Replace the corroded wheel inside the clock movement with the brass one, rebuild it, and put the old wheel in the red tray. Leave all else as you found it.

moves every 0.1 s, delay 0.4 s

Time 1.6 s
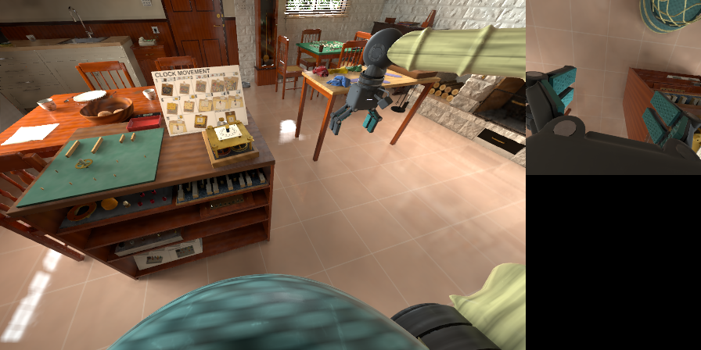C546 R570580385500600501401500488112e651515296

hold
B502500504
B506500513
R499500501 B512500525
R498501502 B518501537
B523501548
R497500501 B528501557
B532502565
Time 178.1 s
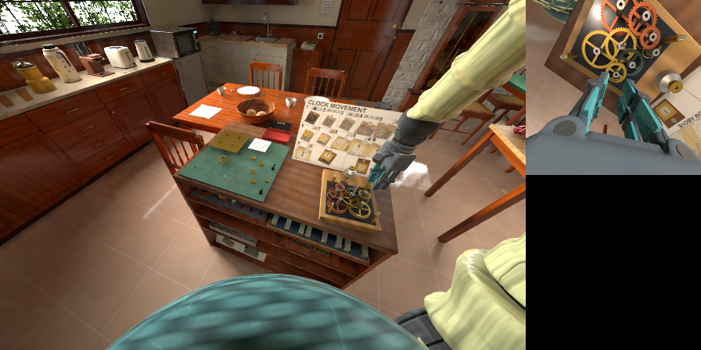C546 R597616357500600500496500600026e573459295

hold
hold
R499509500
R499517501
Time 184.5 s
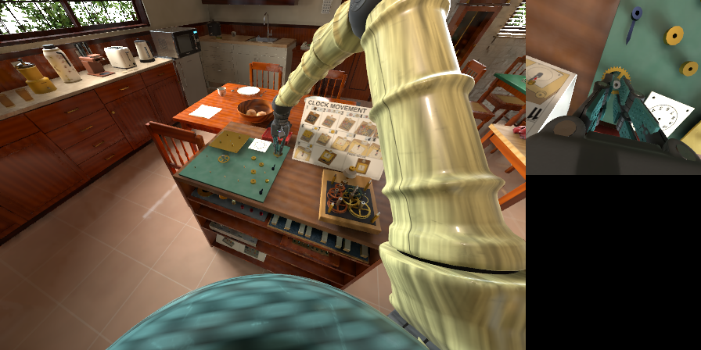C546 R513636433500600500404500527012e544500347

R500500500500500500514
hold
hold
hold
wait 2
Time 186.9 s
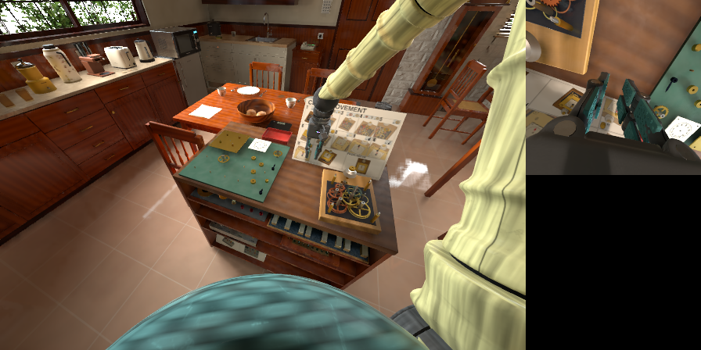C546 R549617400500600500404500527026e570473319

R538495465
R535496468
R530496473
R523502479
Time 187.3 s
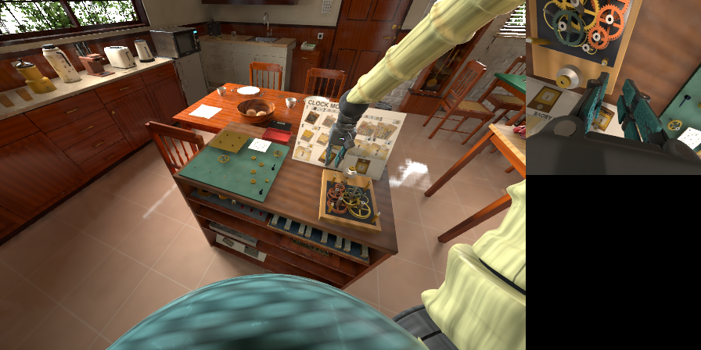C546 R567615385500600500404500527026e582467306

R517509485
R511515492
R504519496
R501514498
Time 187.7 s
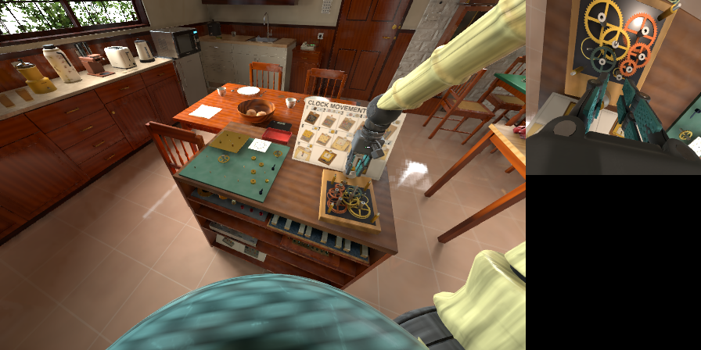C546 R582613371500600500404500527026e591464294

hold
hold
R499499500
hold
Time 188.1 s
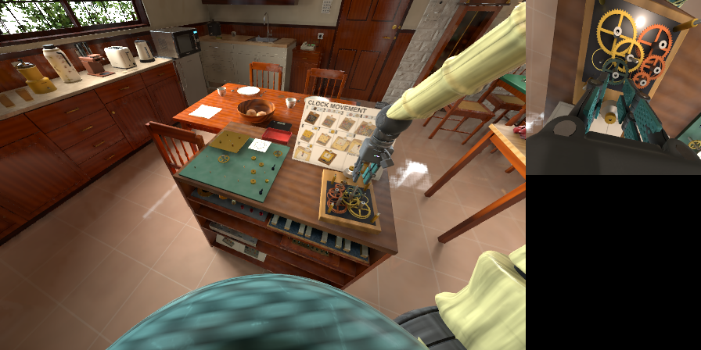C546 R587619367500600500404500527026e593465295

R499500501
R499500501
hold
hold
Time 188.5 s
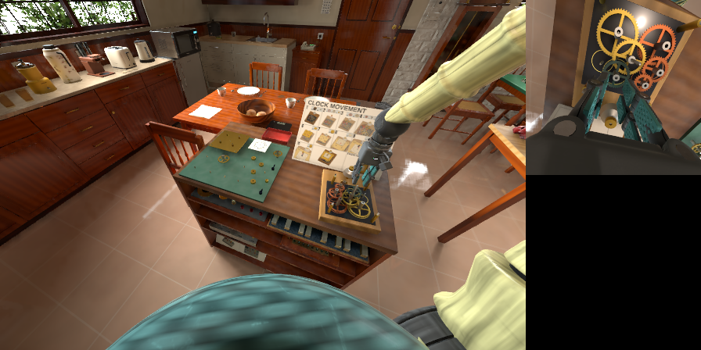C546 R587620366500600500404500527026e593466296

R500509500
R500517499
R500518499e504508512
R500513500e505507508
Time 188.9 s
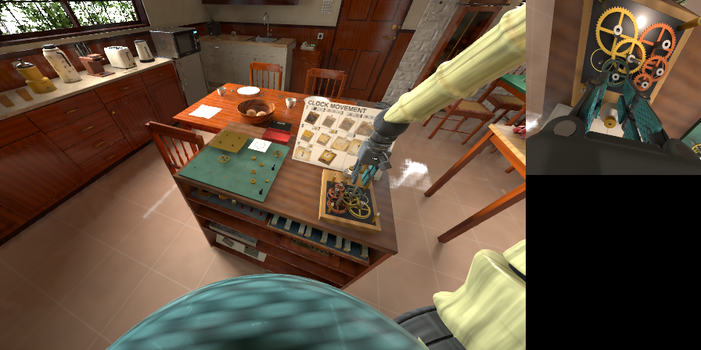C546 R587621367500600500404500527026e593466297

R500508499e501504507
R499506499e499503506
R499504500e500502503
Re500501501
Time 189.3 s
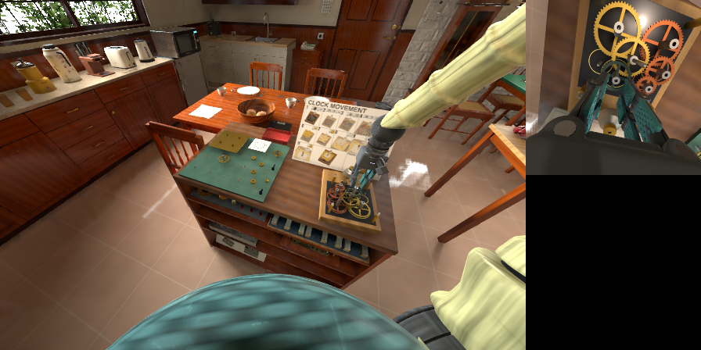C546 R587626367500600500404500527026e593468301

hold
hold
R499499500500500500482
hold
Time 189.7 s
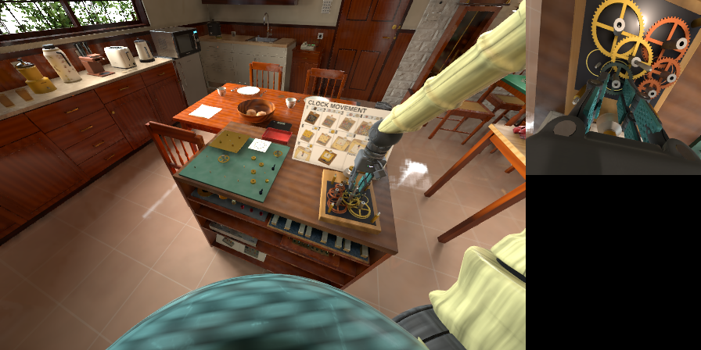C546 R587629367500600500404500527026e594470303

hold
hold
hold
hold
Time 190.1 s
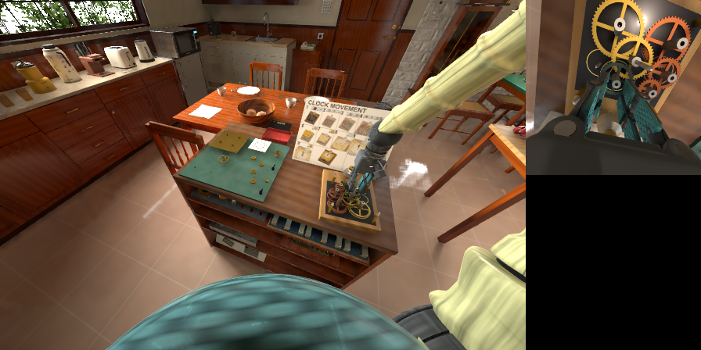C546 R587629367500600500404500527025e594470303

R500500500500500500504
hold
R501500499
hold
hold
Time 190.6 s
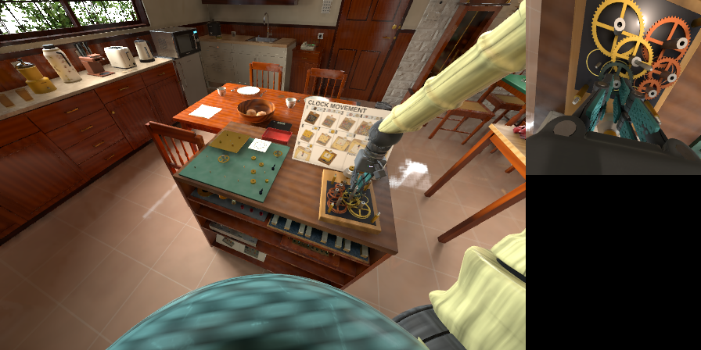C546 R587629367500600500404500527012e594470303

R500494499
R500488499
R500482499
R500479499
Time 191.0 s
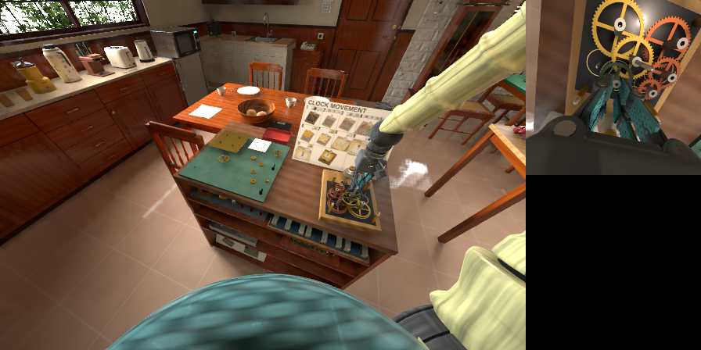C546 R588629367500600500404500527012e594470303

R500477499
R500476500
R500470500
R499464501
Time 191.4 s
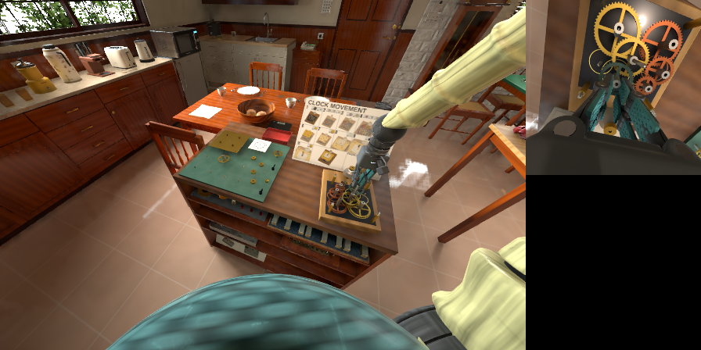C546 R587624366500600500404500527012e594468299

R495463503
R488468507e496492483
R476483515500501500500
R465498523
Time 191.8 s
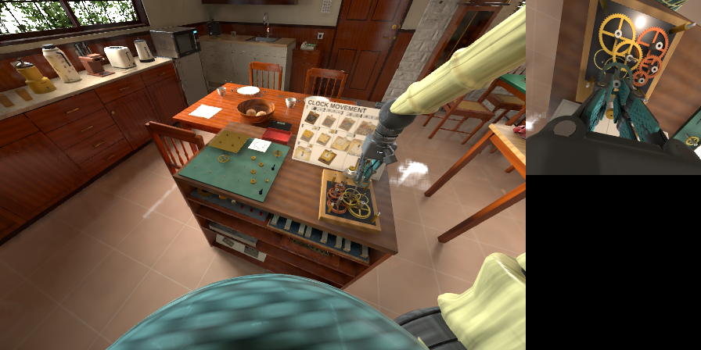C546 R588612366500600500404500527012e594463290

R458506527500501500500
R455508528
R455508528500501501500
R455508529
